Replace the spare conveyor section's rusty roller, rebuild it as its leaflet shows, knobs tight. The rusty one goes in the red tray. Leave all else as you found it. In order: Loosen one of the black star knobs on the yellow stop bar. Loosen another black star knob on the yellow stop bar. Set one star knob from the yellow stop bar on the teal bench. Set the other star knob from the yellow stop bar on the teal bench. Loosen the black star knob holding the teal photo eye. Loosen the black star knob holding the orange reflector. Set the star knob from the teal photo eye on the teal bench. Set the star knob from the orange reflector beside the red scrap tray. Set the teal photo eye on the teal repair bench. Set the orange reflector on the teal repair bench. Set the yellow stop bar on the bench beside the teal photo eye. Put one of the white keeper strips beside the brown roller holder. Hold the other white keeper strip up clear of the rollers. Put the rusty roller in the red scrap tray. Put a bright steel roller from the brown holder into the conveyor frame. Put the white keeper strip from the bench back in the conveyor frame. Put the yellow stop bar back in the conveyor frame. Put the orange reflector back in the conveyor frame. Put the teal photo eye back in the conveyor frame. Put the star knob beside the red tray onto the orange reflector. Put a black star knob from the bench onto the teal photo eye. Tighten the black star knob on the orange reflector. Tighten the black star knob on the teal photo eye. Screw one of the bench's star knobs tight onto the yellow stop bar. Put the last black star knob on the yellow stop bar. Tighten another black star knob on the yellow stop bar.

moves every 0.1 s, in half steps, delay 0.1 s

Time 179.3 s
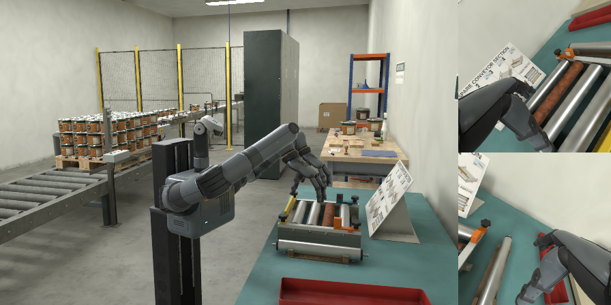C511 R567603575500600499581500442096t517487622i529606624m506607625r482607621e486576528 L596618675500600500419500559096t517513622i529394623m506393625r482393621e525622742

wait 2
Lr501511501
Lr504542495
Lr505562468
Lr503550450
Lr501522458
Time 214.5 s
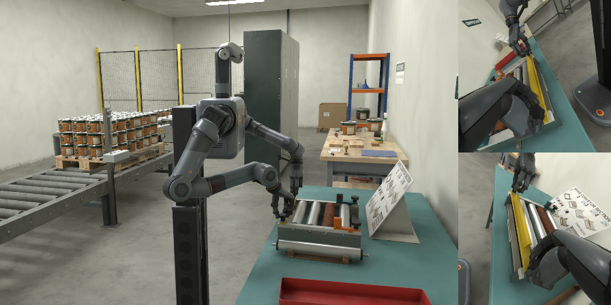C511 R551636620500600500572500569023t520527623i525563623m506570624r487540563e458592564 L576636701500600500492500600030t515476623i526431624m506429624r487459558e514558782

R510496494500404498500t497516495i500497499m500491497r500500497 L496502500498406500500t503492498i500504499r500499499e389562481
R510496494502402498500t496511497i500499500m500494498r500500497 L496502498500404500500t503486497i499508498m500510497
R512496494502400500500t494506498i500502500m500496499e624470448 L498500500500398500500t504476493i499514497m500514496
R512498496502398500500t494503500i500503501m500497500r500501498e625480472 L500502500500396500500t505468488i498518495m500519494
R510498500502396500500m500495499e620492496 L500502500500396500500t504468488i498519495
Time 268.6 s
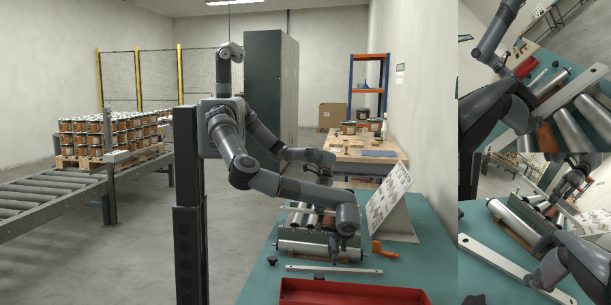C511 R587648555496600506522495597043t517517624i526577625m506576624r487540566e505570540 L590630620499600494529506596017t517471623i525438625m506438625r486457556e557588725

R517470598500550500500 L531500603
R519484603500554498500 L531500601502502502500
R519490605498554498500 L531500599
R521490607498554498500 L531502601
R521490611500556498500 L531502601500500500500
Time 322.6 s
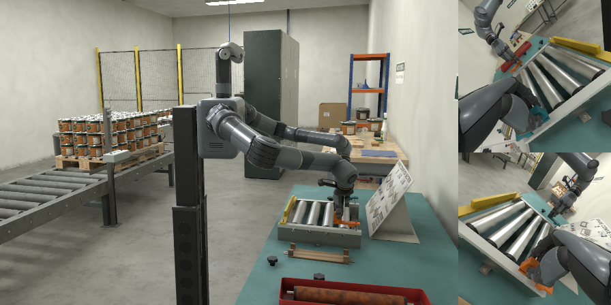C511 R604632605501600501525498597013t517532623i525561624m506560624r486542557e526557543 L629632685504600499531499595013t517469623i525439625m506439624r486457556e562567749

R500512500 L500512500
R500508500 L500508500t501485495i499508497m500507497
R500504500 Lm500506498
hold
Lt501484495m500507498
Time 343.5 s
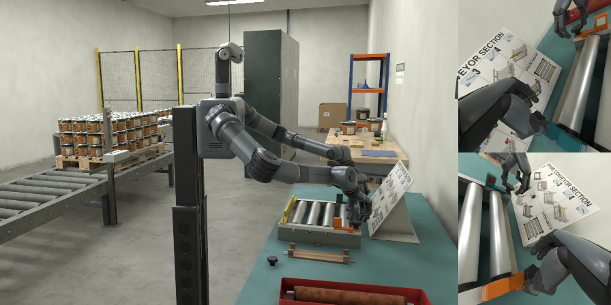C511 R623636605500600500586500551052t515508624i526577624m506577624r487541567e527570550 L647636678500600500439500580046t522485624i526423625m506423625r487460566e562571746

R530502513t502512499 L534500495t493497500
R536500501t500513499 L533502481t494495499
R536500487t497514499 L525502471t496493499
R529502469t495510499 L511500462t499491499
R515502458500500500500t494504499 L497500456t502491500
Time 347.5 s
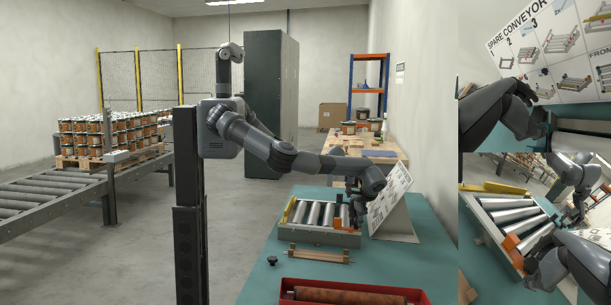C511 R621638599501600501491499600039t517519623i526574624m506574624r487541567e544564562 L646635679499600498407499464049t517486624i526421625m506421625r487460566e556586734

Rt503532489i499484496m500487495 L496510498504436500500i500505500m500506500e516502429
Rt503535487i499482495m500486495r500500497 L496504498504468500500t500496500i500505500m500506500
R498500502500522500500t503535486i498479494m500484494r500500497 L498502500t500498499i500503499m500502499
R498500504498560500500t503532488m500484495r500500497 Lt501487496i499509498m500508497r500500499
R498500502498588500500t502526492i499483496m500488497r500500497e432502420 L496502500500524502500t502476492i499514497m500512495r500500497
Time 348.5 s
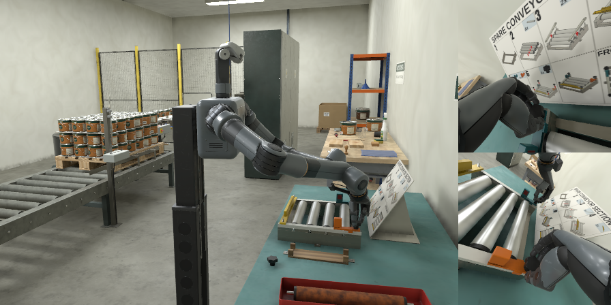C511 R621637599499600500568500573029t516524623i526571624m506569623r487541558e526567547 L646637679500600500402500480027t518474623i526430624m506430624r487460561e555584739

R498504502498586498500t502514497r500501499 L498500504500594500500t500483495i499510498m500508497
R500504504498586500500t503515497 L498500504500594500500t499486496i499508498m500507498r500499497
R500504504498586500500t503517496i499491498m500493498 L498500504500592500500t499489497i500507498m500506498
R498504502498584498500 L500502504500590500500t498490497r500499498
R498504502498580498500t504519496i499489498m500492498 L500502506500586500500t498488497i500507499m500508498r500499499
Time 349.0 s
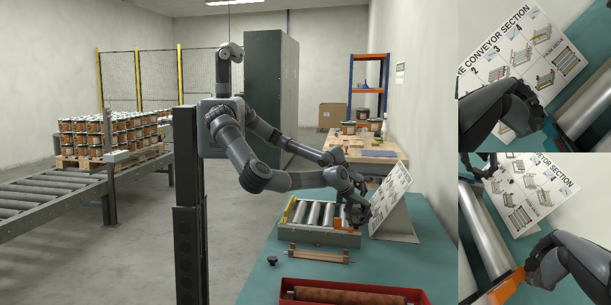C511 R621637599500600501600500503029t515524623i526570625m506569624r486542557e519583555 L645637680500600500420500560027t519473623i526430624m506429624r487459558e559571750

R498504502498576500500 L500500506500582500500t498482495i499509498m500510497r500499499
R498504504498578502500 L502500506500584502500t498476492i499513497m500514495
R498504504498582502500t504516496i499490498 L502502504500590502500t496477492
R498504504498574500500t504512497i499492498m500493498 L500500500498582500500t494479493i499512497m500513496
R498502502498544500500t504509498i499493498m500494498 L498500500498550500500t493481493m500512496
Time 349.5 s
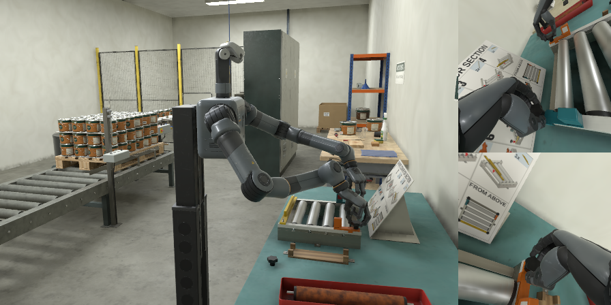C511 R621637599501600501581500442029t516525623i526571625m506570624r486542557e522591568 L645637680500600501476499597026t523472622i526431624m506430624r486458556e567565743

R496502502498516502500t502506499i500496499m500496499 Lt495487497i500507499m500507498
Rt500501500i500499500m500498500 Lt498497500i500502500m500502500
R494502498t499499500i500501500m500499500 L496500498t499501500i500499500m500499500
Rt500498500i500501500m500500499 Lt499501500i500499500m500498500
Rt500498500i500502500m500501500 L498502500500504500500t499501500i500498500
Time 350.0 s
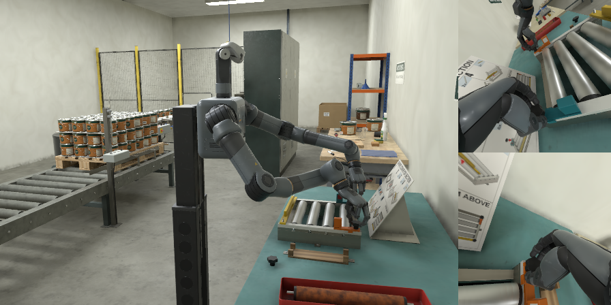C511 R621637600501600501569500428031t516524623i526572625m506572625r486542557e525593573 L645637680500600500496500600028t524474623i526430624m506429625r486458556e570565738

R496504498t500497500i500502500m500502500 Lt499502500i500497500m500498500
Rt500494500i500505500m500505500r500499502 Lt497506500i500495500m500496500r500501502
Rm500505500r500499505 Lt495508500m500495500r500501505
Rt501496500i500502500m500503500r500498506 Lt494507500m500497500r500501505
R500500502i500499500m500499500r500499506 Lt496503500i500499500m500499500r500501506
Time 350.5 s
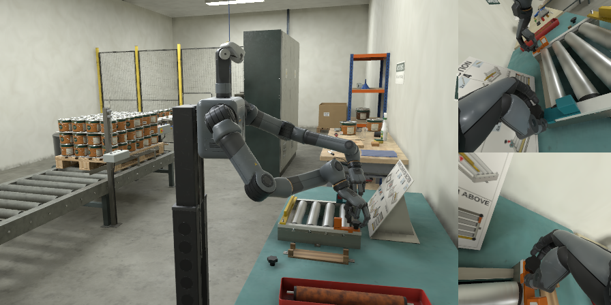C511 R621637599500600500569500427042t516519623i526578625m506577624r487541559e525593573 L645637680500600500498500600039t521480623i526425624m506424625r487458559e570565737

Rr500499505 Lm500501500r500501505
Lr500501504
Rr500500502
Lr500500501
hold
R500492500 L500496502
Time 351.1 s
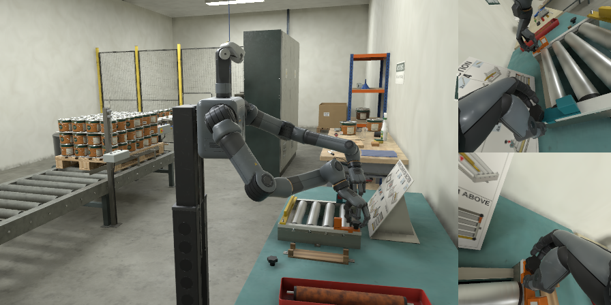C511 R621637600500600500569500427043t517517623i526577625m506576624r487540567e525593573 L645637680500600500498500600043t517483623i526424624m506423625r487460566e570565737

R498474500500498500500 L498482502500498500500
R490458496500492500500t500497500i500502499m500503500 L494470504500490500500t500503500i500497500m500497500
R468454487500474500500 L482460513500474500500
R443464476502452500500t500498500i500502500e436486422 L469460521500456500500m500498500
R417484464502432502500e401472397 L453468531500436500500
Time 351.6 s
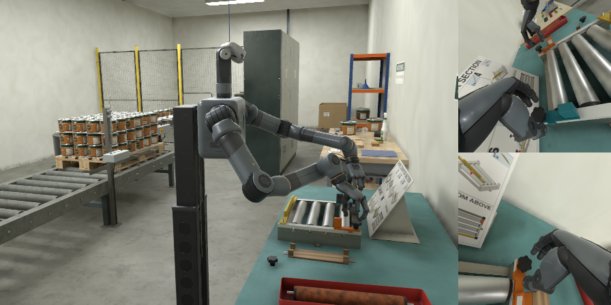C511 R617629598500600500578500437047t517515623i526578624m506579624r487540567e522592569 L643631682500600500485500599047t517485623i526422624m506421625r487460566e567563744

R401506457502418502500e377454390 L441482534498424500500e421492596
R397522455502414500500e371432396 L437492534498418500500e406526577
R399530457502414500500 L439496536498416500500e408542555
R401532457502414500500 L441498538498414500500e413542539
R403532457502414502500 L443504538498414500500
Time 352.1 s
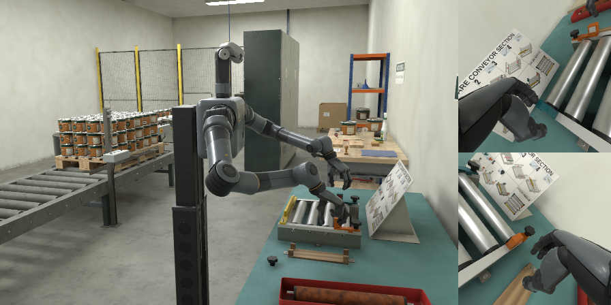C511 R588633586500600499599500516048t517515623i526579625m506579624r487540567e487571538 L626627692500600500419500558048t517486623i526421624m506421625r487460566e542567768

R403532459502416502500 L445512538500416500500
R409530459504422502500e507344462 L449520538500420500500
R425522462504436500500 L457526531502432500500
R441516464502448500500 L465532527502444502500
R445516474500452502500 L469534523502450502500
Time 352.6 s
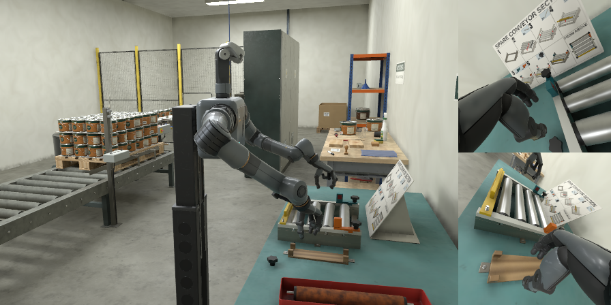C511 R567640579500600500571499570048t517515623i526579625m506579624r487540567e486542530 L614631700501600499400501500048t517486623i526421624m506421625r487460566e529577769

R441518476500448502500 L469540523502452502500
R433522474502442502500e488506500 L467546521502454502500e475534479
R427522472504436500500e482514499 L467550519502456500500
R415526467502428502500 L476554515502468500500
R411528465502422502500 L486556508500482500500
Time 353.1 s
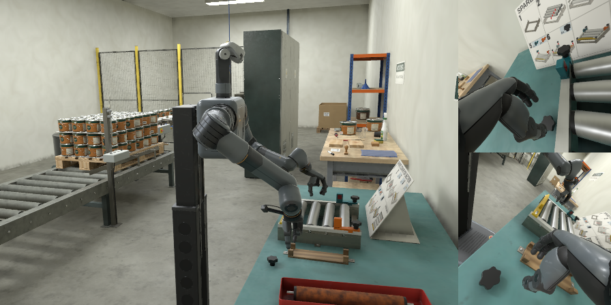C511 R549646571501600500526500597048t517515623i526579625m506579624r487540567e485537530 L606642706500600499409500459048t517486623i526421624m506421625r487460566e522587763

R427526470502434502500 L496548504
R451522479500456502500 L500532502
R474514487500476502500 L500516502
hold
hold
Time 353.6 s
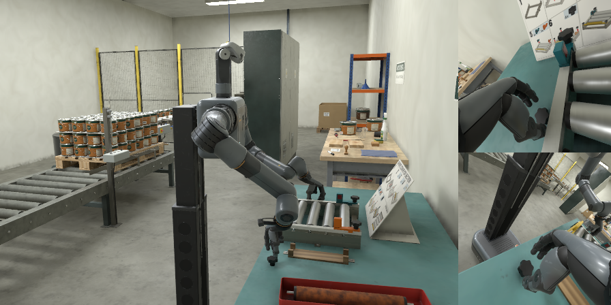C511 R535651565500600501482499598048t517515623i526579625m506579624r487540567e483540530 L605651706500600499411500455048t517486623i526421624m506421625r487460566e519590760

hold
hold
hold
L502500500
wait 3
R500506502 L500506500500498500500
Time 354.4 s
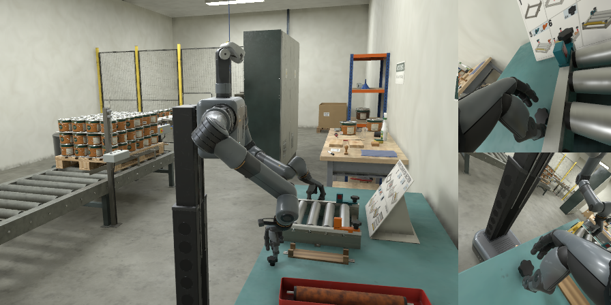C511 R535651565500600501483499598048t517515623i526579625m506579624r487540567e483540530 L605651706500600499411500455048t517486623i526421624m506421625r487460566e520590760

R500514502 L500514500
R498524502 L500524500
R498530500t500503500i500497500m500497500 L500528498t500497500i500503500m500503500
R498526502t500505500i499491500m500492500 L500526500t500491500i499508500m500508500
R500518500t500505500i500495500m500490500 L500518500t500496500i500501500m500502500
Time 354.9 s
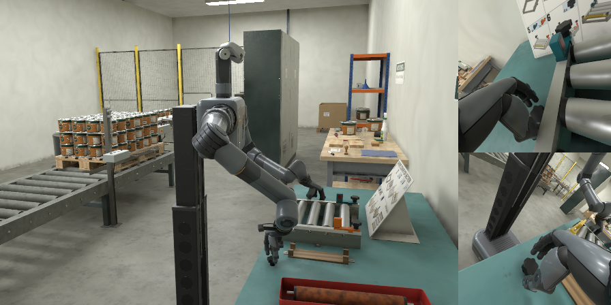C511 R535657566500600501483499598042t517517623i526575625m506576624r487540567e484545530 L605657706500600499411500454042t517482623i526425624m506424625r487460566e519592758

R500510500t500504500i499494500m500495500 Lt501484498i499507499m500507498r500500498
Rt500504500i500496500m500496500 L500502500t500498500i500504500m500504500r500500501
Rm500498500 Lt499499500r500500501
Rt500506499i500496499m500497499 Lt500491499i500504500m500504499r500499500
Rt502521495i499489497m500491497r500500498 Lt502474492i499510497m500510496r500500497
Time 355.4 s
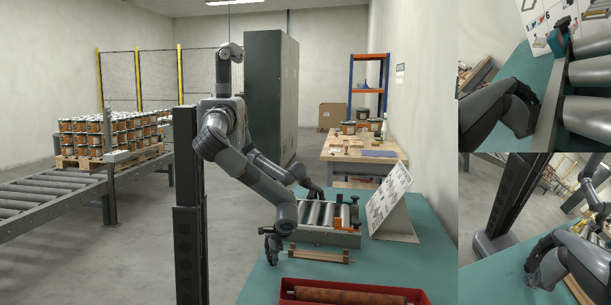C511 R535658566500600501483499598033t517520624i526570625m506569625r487540567e484546530 L605658706500600499411500454032t517478623i526429625m506429625r487460567e519592758

Rt504534489i499483495m500485494r500500497 Lt505461484i499517495m500517493
R500498502r500500497 L500498500t504467487i499515496m500516494r500500497
R502490510498496500500t503530490i499482495m500485494r500500497 L500488500i499517495m500519493r500500497e506494506
R507482522498490500500t503527492i499484496m500486495r500500497 L500474500t504471489i499516496m500517494r500500497
R515468546500476500500t502522494i499487497m500488497r500500497 L498448500t504475492i499513497m500514496r500500497
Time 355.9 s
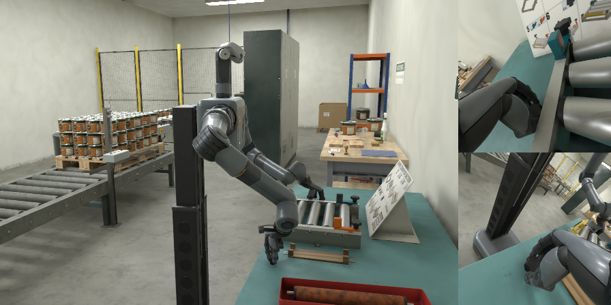C511 R536656568500600500479500598029t517523623i526569625m506568624r487540562e485546530 L605655706501600499411500454027t516473623i526430624m506428624r487460561e520591759

R520458569500464500500t502517496i499489498m500491498r500500497 L492428500t503480494i499510498m500512497r500500497
R527452585500456500500t501510498i499493498m500495498 L476420497t503483495i499508498m500510497
R527450593500452500500t501507499i500495499m500496499r500501497 L454426491500502502500t502486497i499507499m500509498r500499498e485480522
R529448595500452502500t501506499m500497499 L430440486502504502500t502489498i500506499m500508498r500499498e473480525
R529450597500452502500i500496499r500501499 L415456483502504500500t502489498i500505499m500507498e463486521
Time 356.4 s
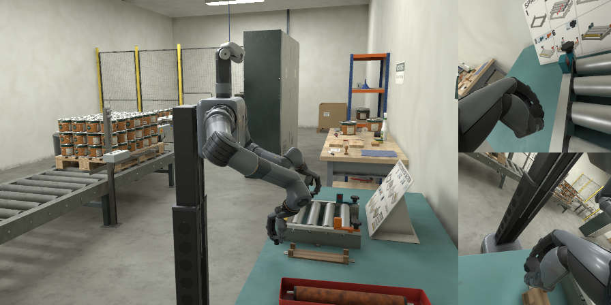C511 R542645587500600500447500585031t517521624i526569625m506568625r487541558e491550531 L598637705500600499411500455029t517474623i526430625m506428625r487459558e518588763

R529450595500450500500t501508499r500501500e579546524 L411470481500504500500t502490498r500499499e457490517
R529450595500450500500t501510498i500494499m500496499r500501500e589544533 L417480480500504502500t501490498i500504499m500506498e460492513
R529458593500452500500t501512498i499493499m500495498r500501499e591544543 L440492486500504502500t501489497r500499499
R527470587500456500500t501513497m500494498e590542551 L464502491t501487497i500505499m500507498
R522486565500468502500 L484504496t501486497i500506499
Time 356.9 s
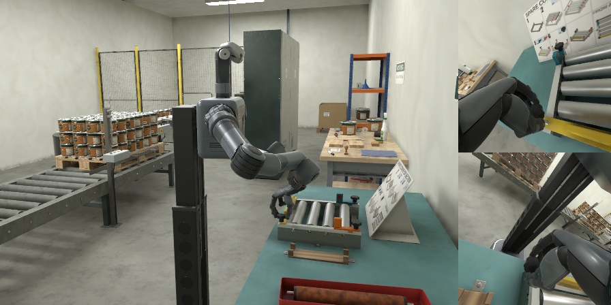C511 R550632615501600500413500550030t517521624i526569625m506568624r486542557e517565542 L577632700500600500409500459029t518475623i526430624m506429625r486457556e507585768

R513498542500480502500t501512497m500495498 Lt501483495i499507498m500509497
R505502518502490500500t501511498 L498500498
R500500504t501507499i500495499m500497499
Rt501508499 Li499508499
Rt501509499m500496499 Lt502481495m500510497
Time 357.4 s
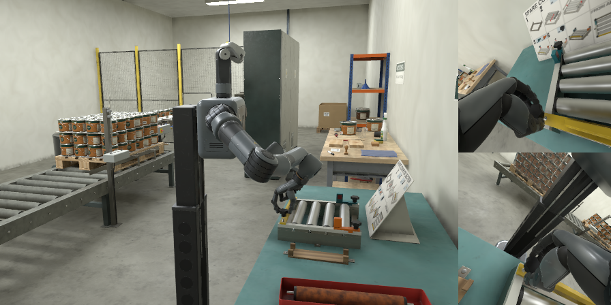C511 R552632620500600501409500541031t517521623i526569625m506568624r486543557e523568546 L577632700500600500409500458029t517474623i526430624m506429625r486457556e507585767

Rt501510499i500494499 Li499509498m500511496
R500502502t501510498 L500500500t502482495m500510497
R498504500 L498502498502500498500t501484496i499507498m500509497
R498506498t501508499i500495499m500497499 L494504496t501485496
R498508498t500507499 L494506496502500498500
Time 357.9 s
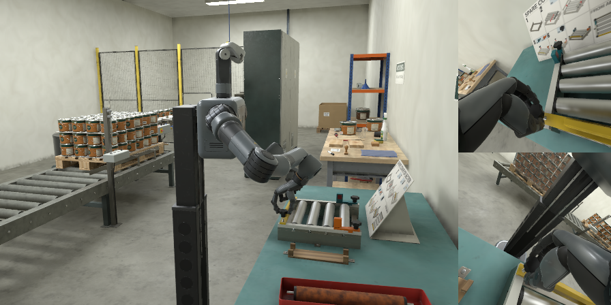C511 R552633620500600501409500541031t517521624i526569625m506568625r486542557e523568546 L576632700501600500409501459028t517474623i526430624m506429624r486457556e507585767

R498512500 L496510496
R500514500i500496499r500500501 L500512498502500500500t502484496
R502514500t501507499 L500514500
R500514500 L500514500
R500512500 L498518502
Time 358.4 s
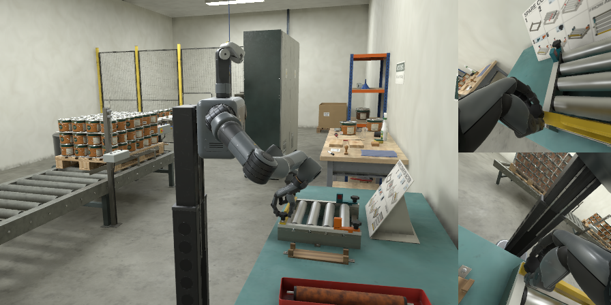C511 R552636620500600501409500541031t517521624i526569625m506568624r486543557e523569546 L576634699502600502409502459028t517475623i526430624m506429624r486457556e506586766

R502508500t501508499i500495499 L500518502t502482495
R502506498498500500500t501510498m500496499 L500518502t502481495i500507499m500509498
R500504498t502511498i500494499m500495499r500500499 Lt501481494m500510497
Rt502513497i500493498
Rt502514497m500494498
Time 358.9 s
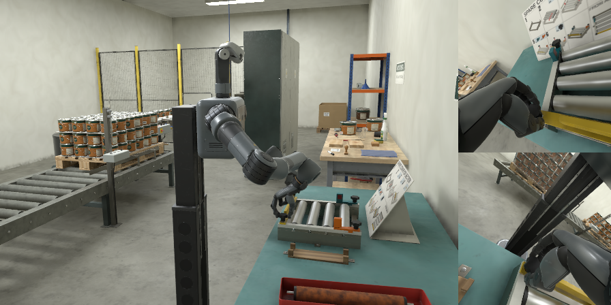C511 R552637620501600501409500541030t517521623i525568625m506568624r486543557e523570547 L576636699502600502409503459026t518473623i525432624m506429624r486457556e506587766

R502504498500506502500 L498510502t501483495
R500504498500538500500t502515497i499492498 L500502502498500502500
R500504498498574500500t502518496i499491498m500492498 L500494500
R500504498498592500500t502519496 L500488498498502502500
R500506498500596500500i499490498 L502484498498502502500t500484496
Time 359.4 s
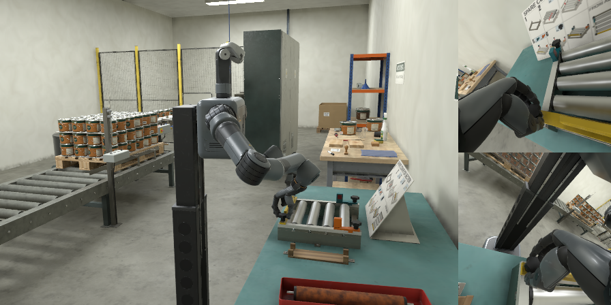C511 R552637620500600500436500576030t516522623i525569625m506568624r486542557e513569541 L576634699501600500409501459026t518473623i525432624m506429624r486457556e506586766

R500506498500596498500t503518496 L502488500498500502500t500485496i500505499m500510497
R500508498500594498500t503517496i499491498 Lt500486496
R500508498498594500500 Li500504499m500509498
R500508496498590500500t502515497i499492498m500493498 Lt501487497
R500502496500558500500m500494498
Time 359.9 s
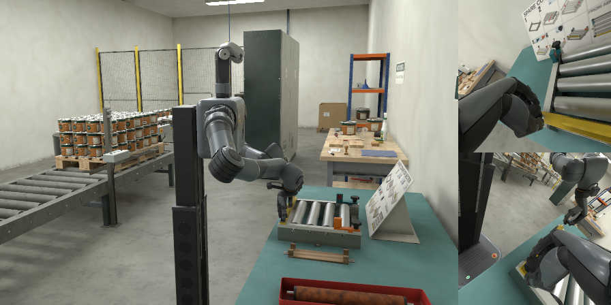C511 R552636621500600500515500599030t517522623i525569625m506568624r486542557e492564535 L576633699500600499409500459027t517473623i525432624m506428624r486457556e506586767

R500496496t502514497 Lt501488497i500503499
R502494498t502514497m500493498
R502492498 Lt501489497m500508497
R500492498 Lt501488497
Lt501487496i500504499m500509497
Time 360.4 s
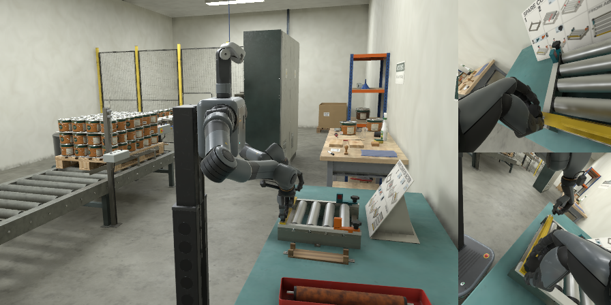C511 R552636620500600501524499597030t517522623i526569625m506569625r486542557e489564535 L576633699500600499409500459027t517473623i525432624m506428624r486457556e506586767

Lt501485496i500505499m500510497
Lt501484495
Rt501510498i500493498m500494498 Lt501482495i500506499m500511497
Rt500503500i500498500m500498500 L500500498504500500500
Rt500499500i500501500m500501500 L500502498506500498500t501483495
Rt500499500i500501500m500501500 L500504498508500498500t501484496
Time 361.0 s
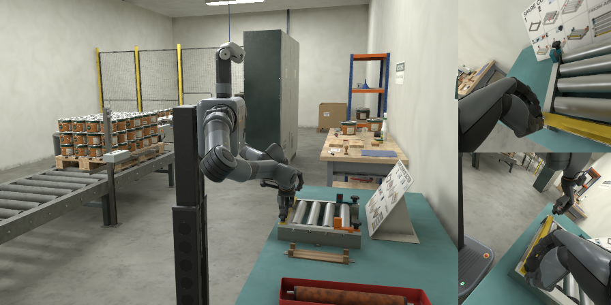C511 R552636620500600501524500597031t517522623i526570625m506569625r486542557e489564535 L576633699500600501409500459026t517473623i525432624m506428624r486457556e507586766

R500496500500496500500t500498500i500501500m500502500 L500508500508500498500t501486496i500505499m500511497
R502502502500468500500t500498500i500502500m500502500 L500512500506500498500t501487496i500504499m500510497
R502506506500438500500t500495500i501506500m500506500r500499502 L500514500t501487497m500509497e506500500
R504504504502422500500t500497500i500505500m500505499r500499505 L502516500t501488497i500503499
R502500502502420502500r500499505 L502516502
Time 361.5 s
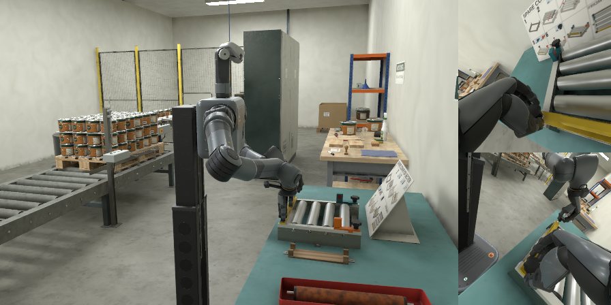C511 R552636621501600500495500600041t517518624i526576625m506575625r487542558e499564536 L576636699502600506409505459027t517473623i525432624m506428624r486457556e508588765

R500498502502418502500i500500499r500499506 L500512500
R498498500500424502500r500499505 L498508500t501486496i500504499
R500498500500452502500r500499504 Lt501485496m500510497
R502500500 Lt501484496i500505499m500511497
Lt502482495i500506499
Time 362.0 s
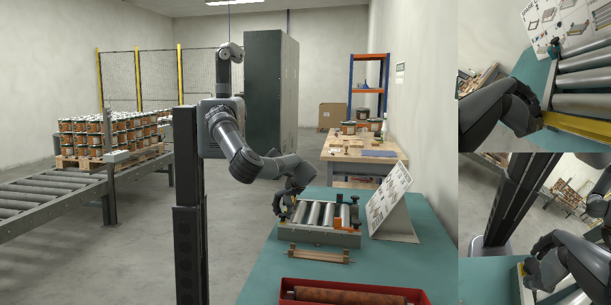C511 R552636621500600501440499580043t517517624i526576624m506577625r487540566e512567540 L577638699502600506409504459026t517473623i525432624m506428624r486457556e508588765

R498500500500500500500
Lt502483495m500512496
R498500500 L500504500500506500500t501485496
R488500502 L498504500500538500500
R476500505 L498504500500572500500t501486496i500504499m500510497
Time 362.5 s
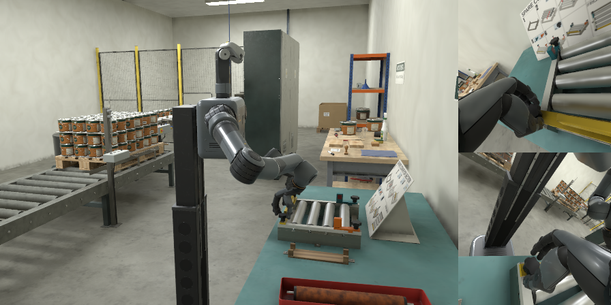C511 R552636621500600501440499580043t517517624i526577624m506577625r487540566e511567540 L577638699503600506407505463026t517473623i525432624m506428624r486457556e508584768

R470500509 L496504500500588500500e516382576
R470500513 L496504500500592500500
R473500519t501505500 L498504498500592500500
R477500523t501509499 L498502498500592500500t502484496m500510497
R487500530t499512499 L498504500498594500500t503482495
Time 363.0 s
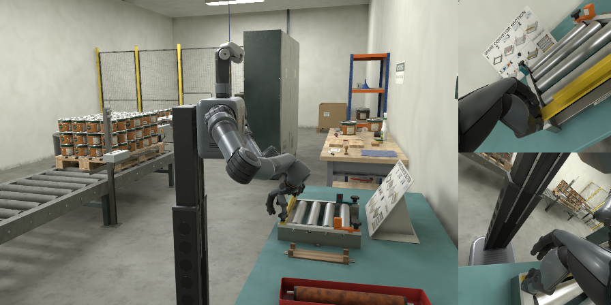C511 R545636623500600500441500580052t519508624i526577624m506577625r487540566e509567539 L576638699506600504409504541026t516474623i525433624m506429624r486457556e514554783

R499500536t497514499 L498502498498588502500
R515500534t494513499 L502496498496554508500
R531500527500498498500t492508499 L504490496496520514500
R536500513t491500500 L504488494498504512500
R536502497t493495501 L502488494
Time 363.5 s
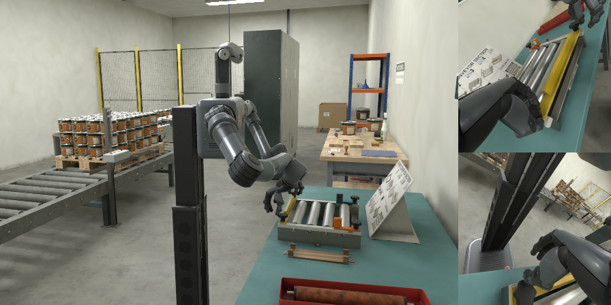C511 R545636630500600500441500581033t520527622i526577624m506577625r487540566e512571542 L575638700502600500439501579026t517474623i525433624m506429624r486457556e523540783

R530502485t495491501 L500488494t501485496i500502500m500509497
R523502475t497488502 Lt501486497i500501500m500508498
R513502468t500485502 Lt500488497
R503502462t502485502 L500490492t500490498i500501500m500507498
R487502464t505487501 Lt500492498i501499500m500506498
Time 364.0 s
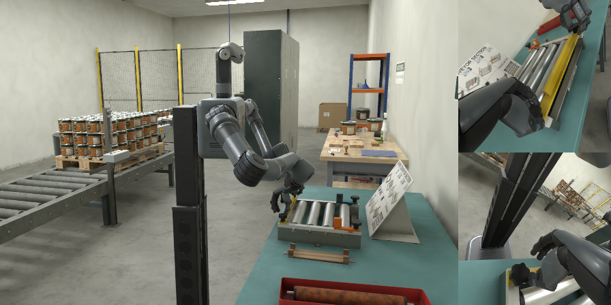C511 R552636627501600500440500580040t509521623i526577624m506577625r487540566e514569542 L575637700500600500439500579027t518474623i525432624m506429625r486457556e524539783

R475502471t507493501 L500492494500502498500t499494498i501498500m500504498
R470502485t508498500 Lt500495499i500499500m500502499r500500501
R468500499t507503500
R472500511t506506500 Lt500489497i500503499m500503499r500500502
R477502521t504509500 Lt501482496i500505499m500505498r500500501
